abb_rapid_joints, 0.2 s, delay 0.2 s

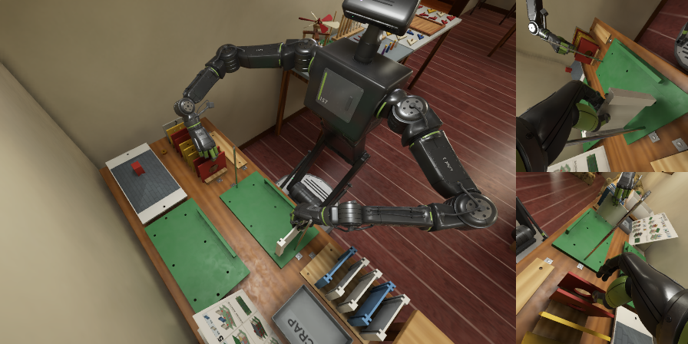R joints 75 52 -89 72 124 -68 -81, 503 -267 150, -1 3 -100, 1 100 3, 28, tips 15 25 124, 24 68 126, 7 68 125, -10 41 65, -21 39 59. L joints 64 67 -83 113 91 -38 -61, 443 202 149, 40 0 -92, 1 100 0, 1, tips 16 -37 124, 24 -54 125, 7 -53 126, -10 -43 56, -22 -42 51. Torso joints 457. Base. Camera 779 336 939, -39 -42 -82, -76 64 4
T_ROB_R: MoveAbsJ [75.4,52.4,-88.9,72.4,123.8,-67.6,-81.2], vmax, fine, tool0;
T_ROB_R: g_MoveTo 27.8;
T_ROB_R: Set_thumb [14.7,25.5,124.4];
T_ROB_R: Set_index [23.5,68.0,125.5];
T_ROB_R: Set_middle [6.7,68.4,125.3];
T_ROB_R: Set_ring [-9.6,40.7,65.3];
T_ROB_R: Set_little [-21.0,38.9,59.4];
T_ROB_L: MoveAbsJ [63.7,66.9,-83.1,113.0,90.8,-37.7,-61.3], vmax, fine, tool0;
T_ROB_L: g_MoveTo 1.3;
T_ROB_L: Set_thumb [16.2,-37.3,124.0];
T_ROB_L: Set_index [23.8,-54.3,125.4];
T_ROB_L: Set_middle [6.9,-53.0,125.5];
T_ROB_L: Set_ring [-10.0,-43.2,56.0];
T_ROB_L: Set_little [-21.9,-41.8,50.5];
Set_torso [457.4];
Set_base [0.0,0.0,0.0];

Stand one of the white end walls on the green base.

T_ROB_R: MoveAbsJ [75.3,52.0,-88.8,71.7,123.7,-67.8,-81.6], vmax, fine, tool0;
T_ROB_R: g_MoveTo 27.7;
T_ROB_R: Set_thumb [14.6,25.6,124.4];
T_ROB_R: Set_middle [6.7,69.2,125.5];
T_ROB_R: Set_ring [-9.7,40.8,64.9];
T_ROB_R: Set_little [-20.9,39.5,58.7];
T_ROB_L: g_MoveTo 0.0;
T_ROB_L: Set_thumb [17.5,-50.1,119.8];
T_ROB_L: Set_index [22.5,-48.5,123.2];
T_ROB_L: Set_middle [5.9,-45.4,121.6];
T_ROB_L: Set_ring [-10.1,-43.4,55.9];
T_ROB_L: Set_little [-21.5,-41.8,50.5];
Set_base [-0.1,0.0,0.0];
